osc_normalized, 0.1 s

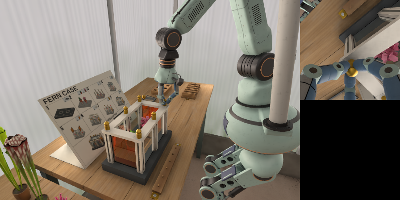R 307 247 193, 3 -1 -100, 94 35 2, 7, tips 0 -8 144, 12 7 144, -11 6 145. Base. Camera 99 879 504, 37 -83 -42, -92 -40 -2

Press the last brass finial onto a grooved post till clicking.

[0.000, 0.000, 0.000, 0.000, 0.000, 0.000, 0.33, 0.000, 0.000, 0.000, 0.000, 0.000, 0.000, 0.000, 0.000, 0.000, 0.000, 0.000, 0.000]
